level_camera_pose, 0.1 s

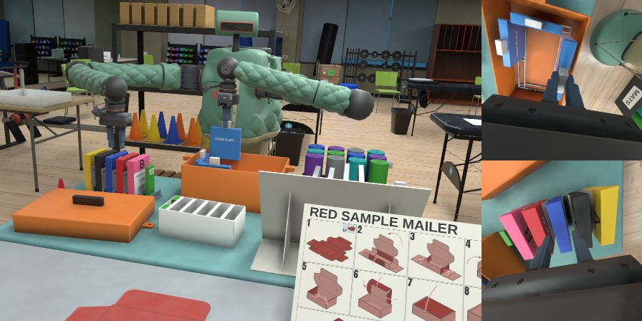R -443 393 1529, 0 100 0, -95 0 32, 36. L -42 313 1624, 0 100 0, 22 0 97, 14. Camera 586, 1 27 96, 100 -5 0
R389598632500600500405500532036 L489578656500600500522500597014

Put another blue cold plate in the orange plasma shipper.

L489589656500600500522500597000
